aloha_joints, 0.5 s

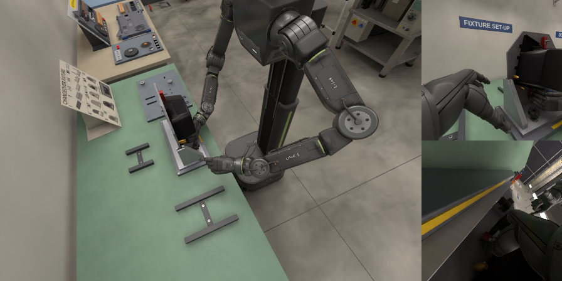R joints 22 7 -66 73 -93 -21 25, 524 111 955, 100 4 0, -4 100 -9, 6, tips 14 26 104, 13 51 105, 5 38 53, -8 36 47, -18 35 42. L joints -21 68 -11 101 0 24 95, 444 312 1033, 30 -73 -62, -89 2 -45, 61, tips 13 11 103, 13 -89 104, 6 -37 63, -8 -34 55, -18 -33 50. Torso joints 892. Base. Camera 522 691 1701, -13 -56 -82, -92 38 -11
[-0.363, 1.193, -0.189, 1.762, 0.004, 0.422, 1.654, 0.76, 0.013, 0.011, 0.103, 0.013, -0.089, 0.104, 0.006, -0.037, 0.063, -0.008, -0.034, 0.055, -0.018, -0.033, 0.050, 0.376, 0.124, -1.143, 1.272, -1.621, -0.370, 0.431, 0.07, 0.014, 0.026, 0.104, 0.013, 0.051, 0.105, 0.005, 0.038, 0.053, -0.008, 0.036, 0.047, -0.018, 0.035, 0.042, 0.892, 0.000, 0.000, 0.000]

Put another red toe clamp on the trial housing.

[-0.360, 1.192, -0.191, 1.761, 0.003, 0.422, 1.655, 0.76, 0.013, 0.010, 0.103, 0.014, -0.089, 0.104, 0.006, -0.037, 0.063, -0.009, -0.034, 0.055, -0.018, -0.033, 0.050, 0.379, 0.123, -1.143, 1.269, -1.621, -0.369, 0.433, 0.15, 0.014, 0.021, 0.104, 0.013, 0.055, 0.105, 0.005, 0.038, 0.053, -0.008, 0.036, 0.047, -0.018, 0.035, 0.042, 0.892, 0.000, 0.000, 0.000]
